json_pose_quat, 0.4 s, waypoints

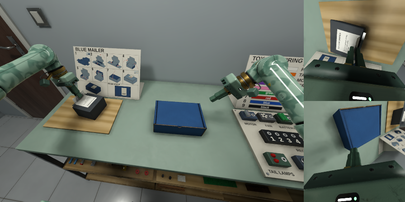R 579 -219 951, -3 61 -80, -4 79 61, 0. L 545 459 917, -5 -26 -96, 15 95 -27, 6. Base. Head 8 46. Camera 168 12 1321, 69 10 -72, 14 -99 0
{"right": {"position": [0.579, -0.219, 0.951], "rotation": [0.006, 0.023, -0.947, -0.320], "gripper": 0.000}, "left": {"position": [0.545, 0.459, 0.917], "rotation": [0.013, -0.076, -0.988, 0.135], "gripper": 0.006}, "base": [0.000, 0.000, 0.000], "head": [0.143, 0.798]}

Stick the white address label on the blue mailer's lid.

{"left": {"position": [0.544, 0.459, 0.916], "gripper": 0.003}}
